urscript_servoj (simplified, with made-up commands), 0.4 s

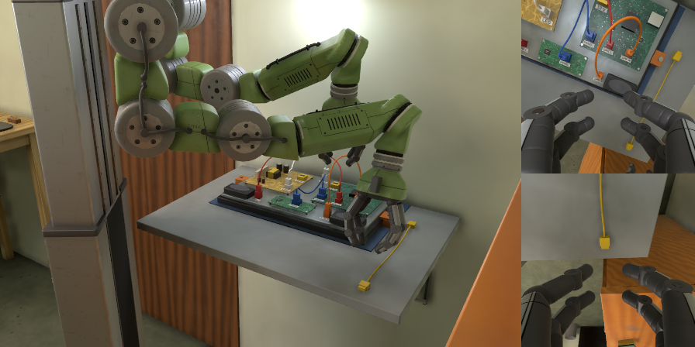R joints -10 -3 73 28 43 -145 99, 493 -183 113, -20 -27 -94, 82 -58 0, 33, tips 18 -25 147, 18 24 146, -18 25 147, -18 -24 147. L joints -25 -15 87 44 67 -163 -99, 465 50 209, 1 11 -99, 97 -23 -1, 33, tips 18 25 146, 18 -24 146, -18 -24 146, -18 24 147. Torso joints 832. Base. Camera 257 -1045 618, 2 92 -38, 100 -2 0
right: servoj([-0.1794, -0.0587, 1.2784, 0.4816, 0.7470, -2.5220, 1.7309])
right: rq_move(189)
right: set_thumb([0.018, -0.025, 0.147])
right: set_index([0.018, 0.024, 0.146])
right: set_middle([-0.018, 0.025, 0.147])
right: set_ring([-0.018, -0.024, 0.147])
left: servoj([-0.4295, -0.2597, 1.5146, 0.7730, 1.1638, -2.8449, -1.7197])
left: rq_move(188)
left: set_thumb([0.018, 0.025, 0.146])
left: set_index([0.018, -0.024, 0.146])
left: set_middle([-0.018, -0.024, 0.146])
left: set_ring([-0.018, 0.024, 0.147])
set_torso([0.832])
set_base([0.000, 0.000, 0.0000])

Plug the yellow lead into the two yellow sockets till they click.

right: servoj([-0.2571, 0.1573, 1.0943, 0.3059, 0.6638, -2.5593, 1.8263])
right: rq_move(188)
right: set_thumb([0.019, -0.025, 0.146])
right: set_index([0.018, 0.025, 0.146])
right: set_ring([-0.018, -0.025, 0.147])
left: servoj([-0.2375, 0.0299, 1.4249, 0.5080, 1.0528, -2.6232, -1.6514])
left: set_index([0.018, -0.025, 0.147])
left: set_middle([-0.018, -0.025, 0.146])
left: set_ring([-0.018, 0.024, 0.146])
set_base([0.000, 0.000, -0.0003])
